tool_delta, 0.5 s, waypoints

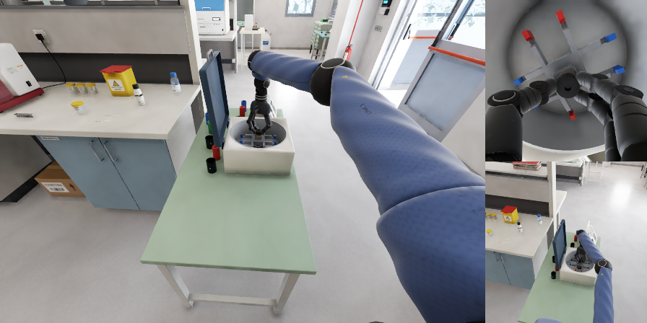R 92 565 936, 0 100 -1, -84 1 54, 25, tips 0 -24 176, 15 24 178, -15 23 178. Base. Head -11 40. Camera 741, 0 65 76, 100 0 0

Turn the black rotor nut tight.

R502500499499499608485t500511496i500492498m500491497 B500500500 E501500
